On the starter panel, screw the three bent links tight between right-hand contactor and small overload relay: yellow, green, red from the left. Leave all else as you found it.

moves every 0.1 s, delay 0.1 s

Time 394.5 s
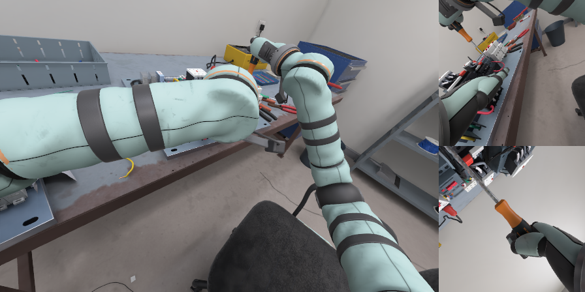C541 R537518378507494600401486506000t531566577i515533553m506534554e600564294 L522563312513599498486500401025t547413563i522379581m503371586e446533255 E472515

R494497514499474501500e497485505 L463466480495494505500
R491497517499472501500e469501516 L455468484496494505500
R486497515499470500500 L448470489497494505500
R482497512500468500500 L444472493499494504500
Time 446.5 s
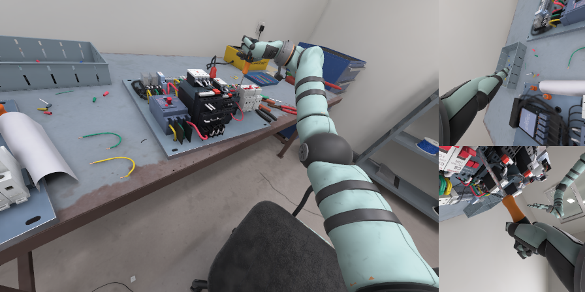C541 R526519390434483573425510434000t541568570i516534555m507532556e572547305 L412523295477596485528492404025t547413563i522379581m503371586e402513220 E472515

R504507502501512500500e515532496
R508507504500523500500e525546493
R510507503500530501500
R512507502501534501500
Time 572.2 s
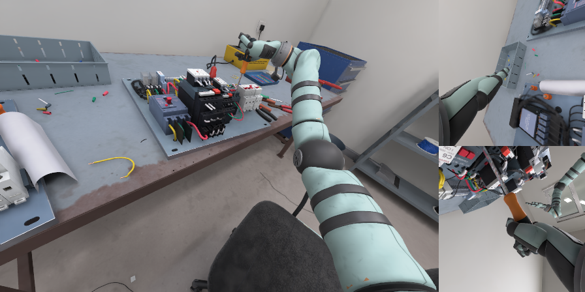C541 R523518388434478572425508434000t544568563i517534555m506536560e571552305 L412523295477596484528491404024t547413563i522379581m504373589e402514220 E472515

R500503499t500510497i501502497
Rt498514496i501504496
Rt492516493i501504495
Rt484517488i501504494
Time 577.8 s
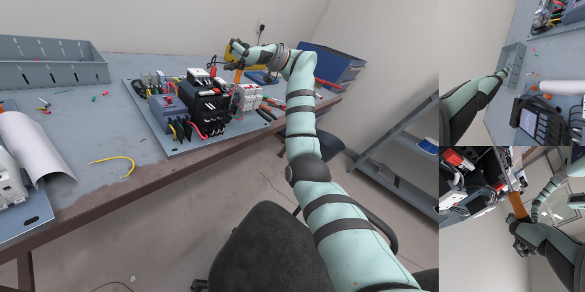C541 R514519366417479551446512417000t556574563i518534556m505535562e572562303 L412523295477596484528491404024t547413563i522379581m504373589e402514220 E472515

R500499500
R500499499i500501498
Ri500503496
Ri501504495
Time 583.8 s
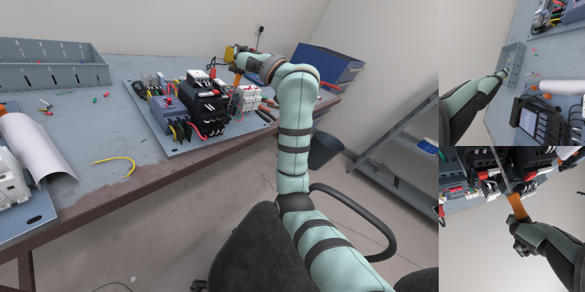C541 R527521373505473596402518510000t554574564i517534556m505536562e567587296 L412524296478596484528491404024t547413563i522379581m504373589e402515222 E472515

R511505495502540500500e447513489
R511505493502541499500
R509505492501538499500
R505505494502525499500
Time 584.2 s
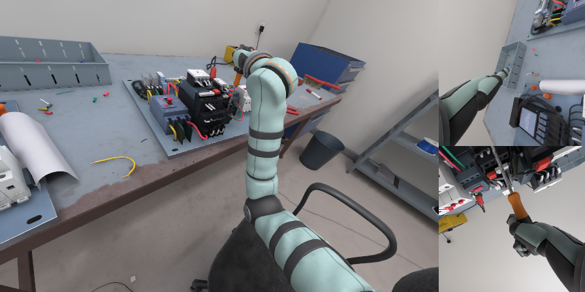C541 R534521371553474581421518558000t554574564i517534556m505536562e547588293 L412523296478596484528491404024t547413563i522379581m504373589e402514221 E472515

R502505497502512499500
hold
hold
R500496500
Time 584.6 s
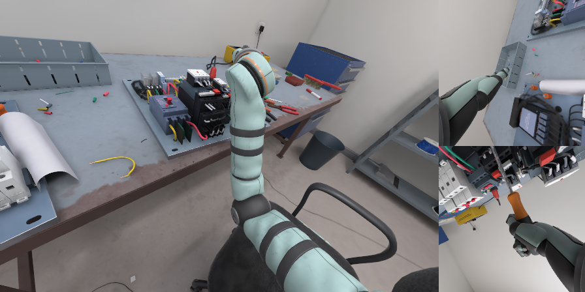C541 R535521369564474572429517569000t554574564i517534556m505536562e545588292 L412523296478596484528491404024t547413563i522379581m504373589e402514221 E472515

R501488500500501498500
R506481500501491499500
R513479499501479500500
R519484499501474500500
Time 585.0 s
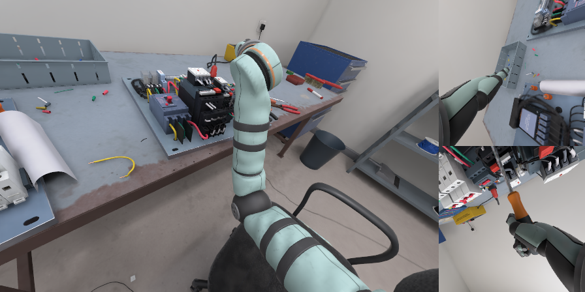C541 R537516369556473578423518561000t556574564i517534556m505535562e549584294 L412523295478596484528491404024t547413563i522379581m504373589e402513220 E472515

R520490502500472500500
R520494503500471499500
R519494502500473500500
R512495500500483500500
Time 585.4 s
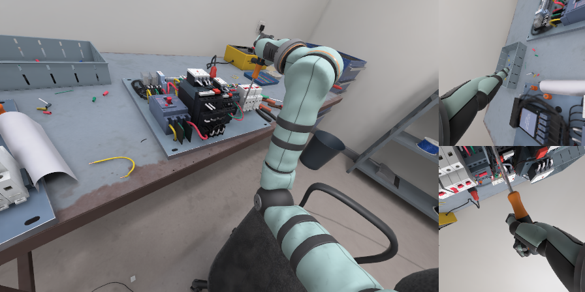C541 R543512370520472594405518525000t555574564i517534556m505535561e566583297 L412523295477596484528491404024t547413563i522379581m504373589e402514220 E472515

R504497499
R500498499
R500499499500499500500
R500499499
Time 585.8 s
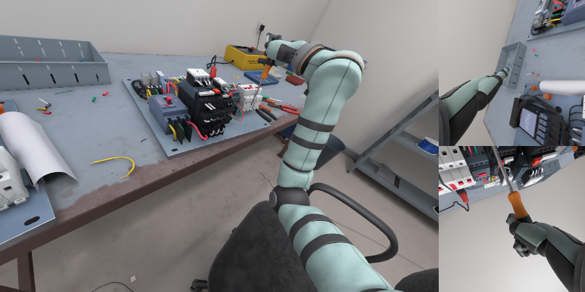C541 R545511371510472596403518515000t556574564i517534556m505535561e569582297 L412523295478596484528491404024t547413563i522379581m504373589e402514220 E472515

hold
hold
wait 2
R500499500
hold
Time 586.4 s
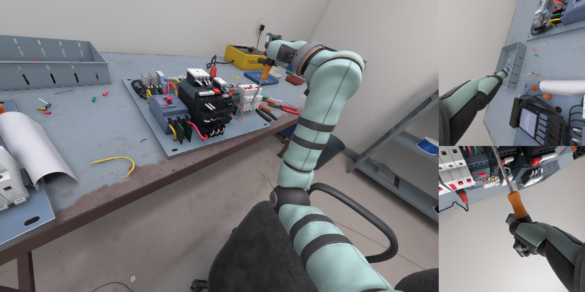C541 R545511371509472596403518515000t556574564i517534556m505535561e569582297 L412523295477596484528491404024t547413563i522379581m504373589e402514220 E472515

hold
hold
hold
Rt509492506i501503496
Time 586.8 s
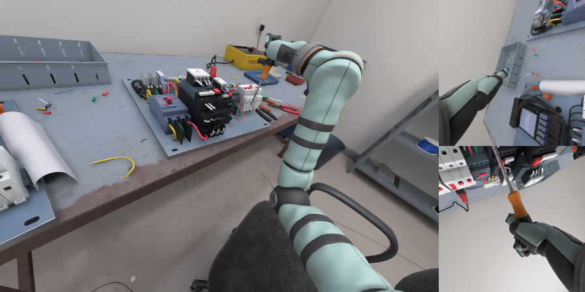C541 R545512371509472596403518515000t555574564i517534556m505535561e569582297 L412523295477596484528491404024t547413563i522379581m504373589e402514220 E472515

Rt524467513i501504495
Rt524463510i501504495
Rt520462502i501504494
Rt514456493
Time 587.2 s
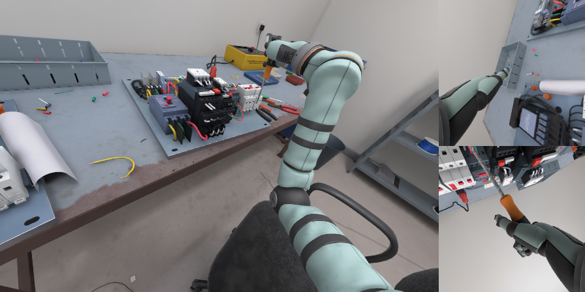C541 R545512371509472596403518515000t577543576i517534555m505537559e569582297 L412523295477596484528491404024t547413563i522379581m504373589e402514220 E472515

Rt509458490i500503493
Rt504464489
hold
hold
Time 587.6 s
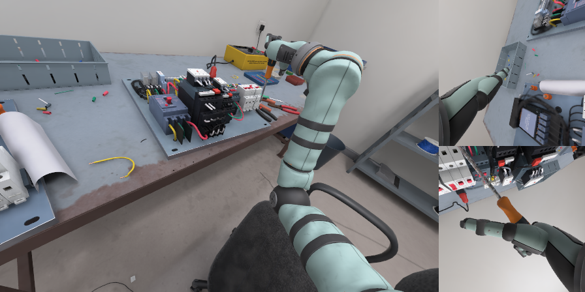C541 R545512371509472596403518515025t589497566i517534554m505536558e569582297 L412523295477596484528491404024t547413563i522379581m504373589e402514220 E472515

Rt499499502i501504495
Rt491490508i501505496
Rt487489510i501505497
Rt484489511i502505497
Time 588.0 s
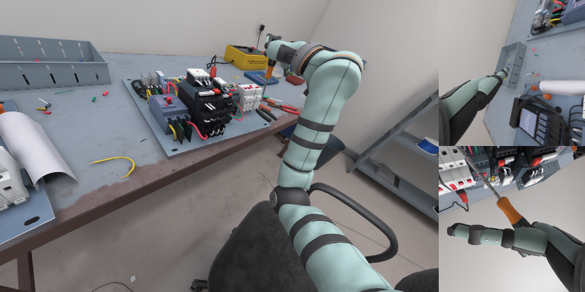C541 R545512371509472596403518515034t584489570i517534555m505537558e569582297 L412523295477596484528491404024t547413563i522379581m504373589e402514220 E472515

Rt481491512
Rt476493515
Rt473495514i501504495
Rt474496510i500504494
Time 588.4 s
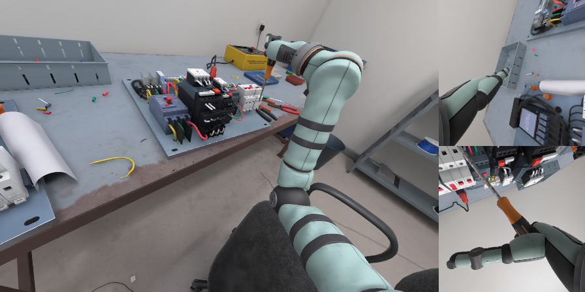C541 R545512371509472596403518515044t560480587i518535555m505537558e569582297 L412523295477596484528491404024t547413563i522379581m504373589e402514220 E472515

Rt477495506i500503493
Rt476498505i499503493
Rt474499502i499503493
hold
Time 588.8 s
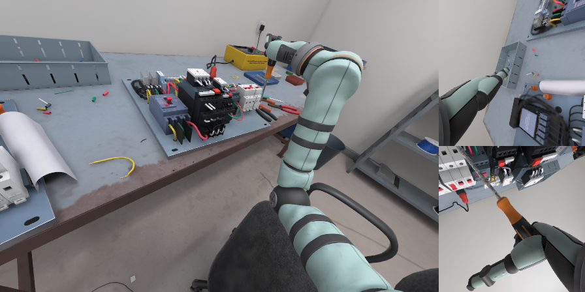C541 R545512371509472596403518515041t530482600i517534554m505537558e569582297 L412523295477596484528491404024t547413563i522379581m504373589e402514220 E472515

hold
hold
R500498498
hold
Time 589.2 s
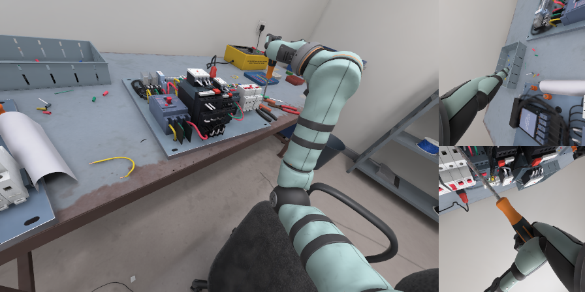C541 R545512371509472596403518515046t514476597i516533554m505537558e569582297 L412523295477596484528491404024t547413563i522379581m504373589e402514220 E472515

hold
Rt500499500i502503500
Rt499505503i503505499
Rt499513506i504506499
Rt499523506
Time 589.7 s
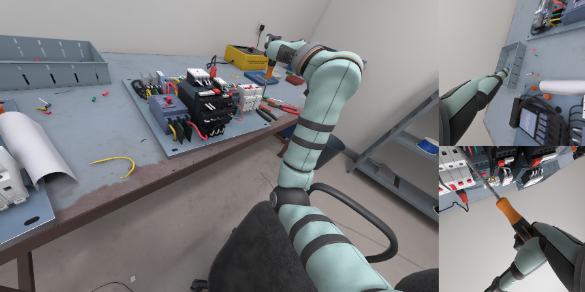C541 R545512371509472596403518515044t514479599i518535556m505537558e569582297 L412523295477596484528491404024t547413563i522379581m504373589e402514220 E472515

Rt498530506i502504496
Rt499531503i500503493
Rt499518502i498502491
Rt500511501i496502490
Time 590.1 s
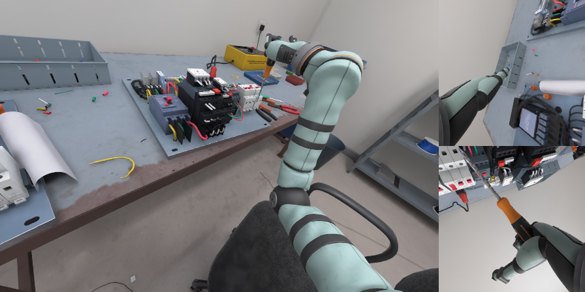C541 R545512371509472596403518515012t512511606i519535556m505537558e569582297 L412523295477596484528491404024t547413563i522379581m504373589e402514220 E472515

Rt501508499i495503490
Rt501508498
Rt501506498i499504493
hold
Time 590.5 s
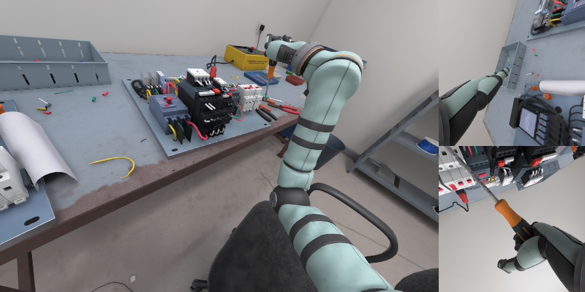C541 R545512371509472596403518515000t513522605i514533553m504537557e569582297 L412523295477596484528491404024t547413563i522379581m504373589e402514220 E472515

R503498501499501502500
R516501516495505510500e490498501
R530506532490510518500e485494503
R534512536486513521500e485491504
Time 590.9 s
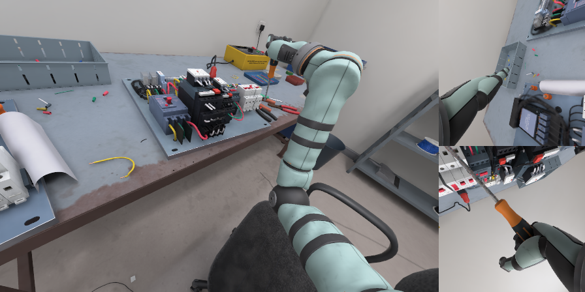C541 R550513376517479596402509519000t513524604i514533553m504537557e566581298 L412523296477596484528491404024t547413563i522379581m504373589e402514220 E472515

R532516532485514522500e485490505
R528521525484515520500e483491504
R524525520482515518500
R521528515481516517500
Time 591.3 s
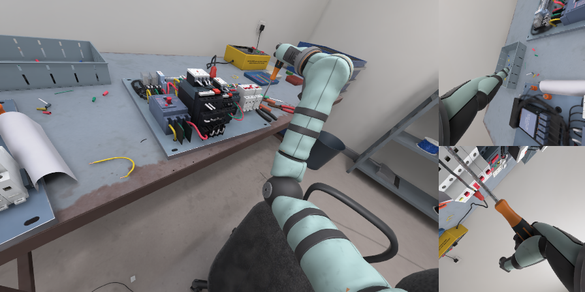C541 R564523390538510592409487539000t513524604i514533553m504537557e560576300 L412523295477596484528491404024t547413563i522379581m504373589e402514220 E472515

R519531511481516517500
R518534507481516517500
R518536504481516517500
R517536500481516517500
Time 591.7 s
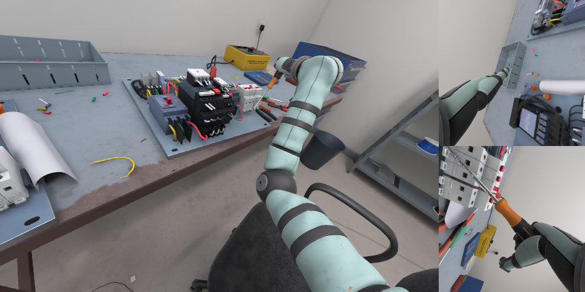C541 R572539394551545574425480563000t513524604i514533553m504537557e555573300 L412523295477596484528491404024t547413563i522379581m504373589e402514220 E472515

R515538497481516517500
R512538493481516517500
R509538489481515516500e489493500
R503534486483513515500
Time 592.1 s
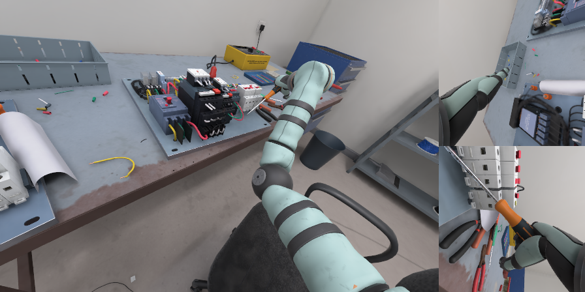C541 R579557392549575545448484584000t513524604i514533553m504537557e551571300 L412523295477596484528491404024t547413563i522379581m504373589e402514220 E472515

R497528484485512513500
R491520484488510510500
R488513484491507507500
R486510484492506506500
